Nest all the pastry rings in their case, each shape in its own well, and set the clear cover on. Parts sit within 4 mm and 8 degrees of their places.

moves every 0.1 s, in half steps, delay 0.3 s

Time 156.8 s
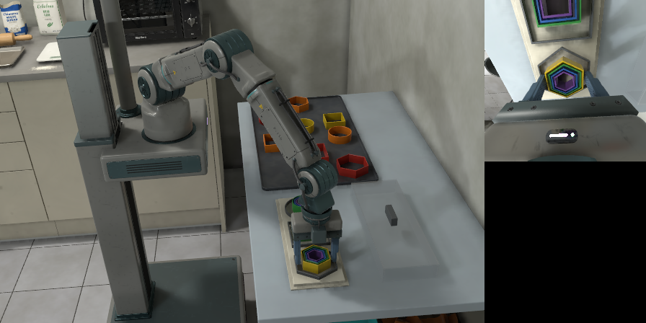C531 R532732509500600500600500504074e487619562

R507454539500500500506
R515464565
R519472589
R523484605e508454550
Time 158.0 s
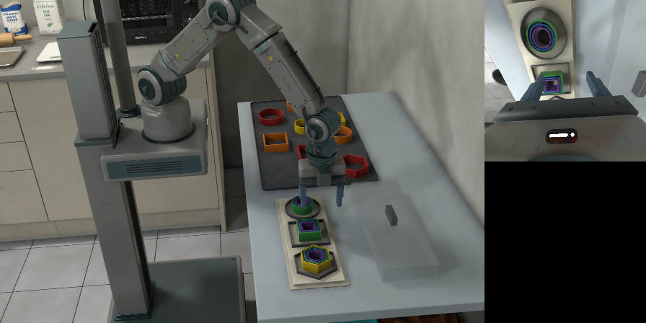C531 R540719550500600499600500504080e490598585

R526500613e514488553
R526500613
R526500613
R524500614
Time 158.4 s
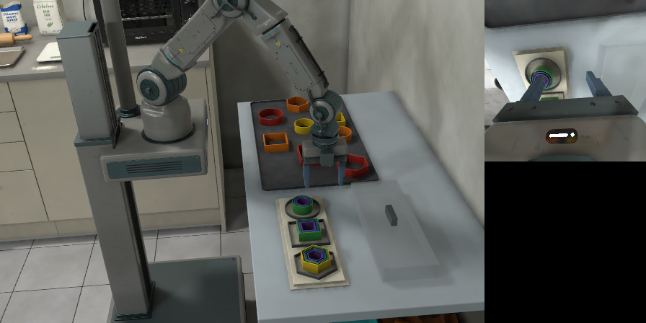C531 R545719574500600499600500504080e493594598

R524500614
R524498614
R526500613
R524500614
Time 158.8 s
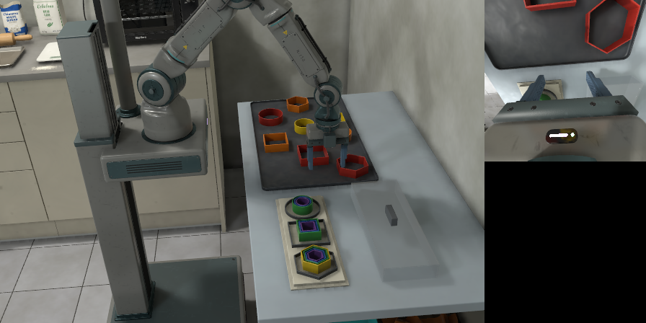C531 R550720597500600499600500504080e496592610

R523500612
R524500614
R526500613e513512554
R526500613
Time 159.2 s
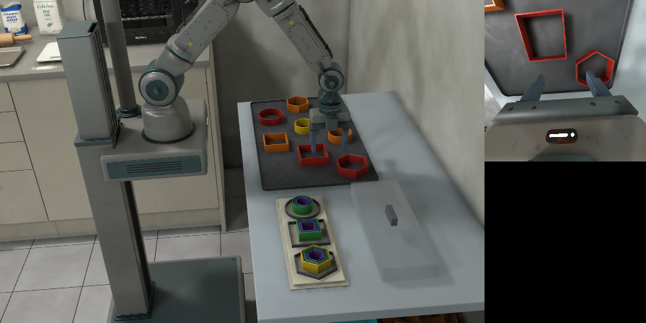C531 R554719620500600499600500504080e499592623

R526500613
R524500614
R524500614
R523502612
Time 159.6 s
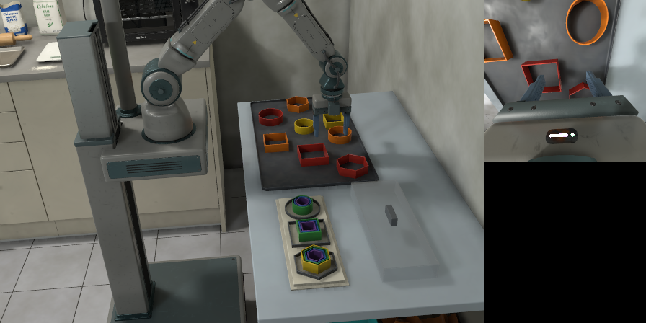C531 R559719643500600500600500504080e502595635

R525504611
R524508607
R520514597
R515522569
